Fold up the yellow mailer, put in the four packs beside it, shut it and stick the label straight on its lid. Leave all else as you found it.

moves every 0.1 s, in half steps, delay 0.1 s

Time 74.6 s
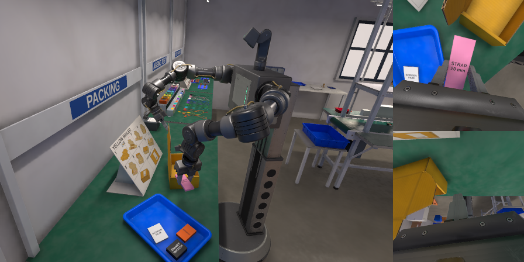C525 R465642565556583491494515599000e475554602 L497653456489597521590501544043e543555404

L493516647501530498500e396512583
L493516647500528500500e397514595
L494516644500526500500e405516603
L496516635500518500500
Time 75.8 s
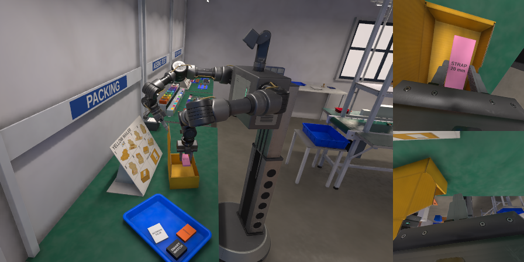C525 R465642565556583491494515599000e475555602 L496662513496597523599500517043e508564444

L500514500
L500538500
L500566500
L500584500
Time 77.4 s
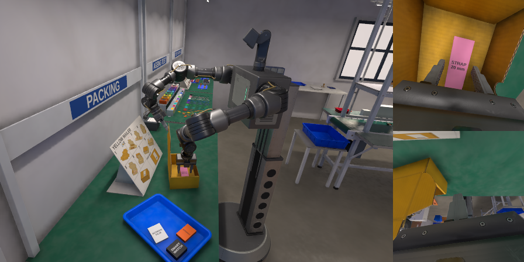C525 R465642565556583491494515599000e475555602 L496681513495597524599501517060e509578446

L510398437499500498511
L517440392
L524482361e576470387
L526504348e590480385
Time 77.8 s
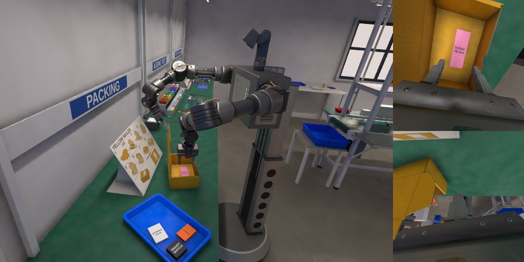C525 R465642566556583491494515599000e475555602 L497662502496597523599500517067e514564434

L524512347498498501500
L523512349496492499500
L509510355491482496500
L488512352486474495500e561502455
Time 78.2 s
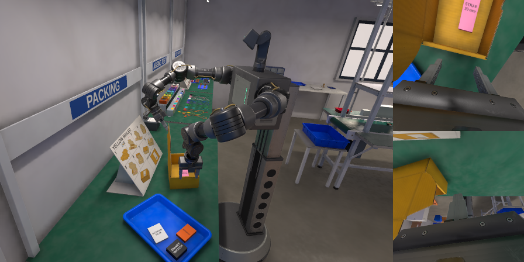C525 R465642565556583491494515599000e475555602 L502664472495597523598500519071e532561413

L459512360482470494500e535506476
L438514365482466494500e500502500
L425514371481464492500e475504517
L417508373481466492500e454502531
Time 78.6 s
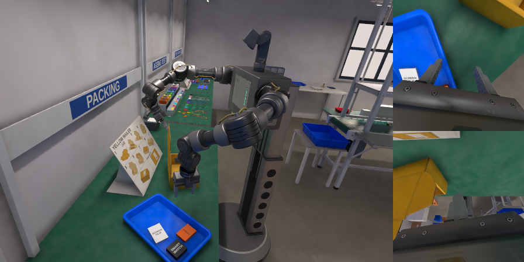C525 R465642565556583491494515599000e475555602 L496667443496599512593500538071e540562406

L423512380483472492500
L425508387488478495500
L439516409493486498500
L454524434496494499500
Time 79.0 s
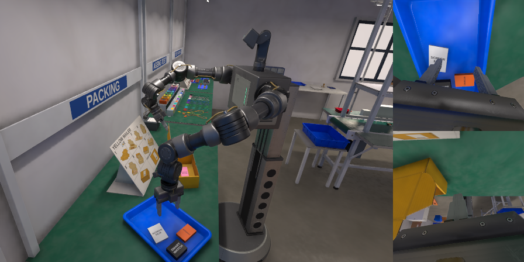C525 R465642565556583491494515599000e475555602 L481668419500600502583499555071e531564413

L471522462
L486512485
hold
hold
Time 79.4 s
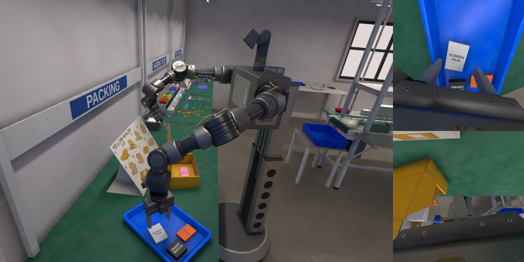C525 R465642565556583491494515599000e475555602 L474672410500600500582499558071e526568419

hold
L499528498500500500503
L498554494
L501566496e494560524
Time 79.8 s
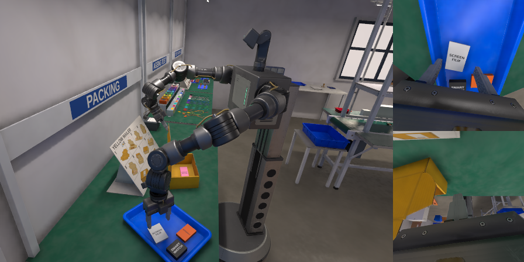C525 R465642565556583491494515599000e475555602 L474673409500600500582500557073e525570420

L499556496
L501540498
L500522500498500501497
L501508502498500501496
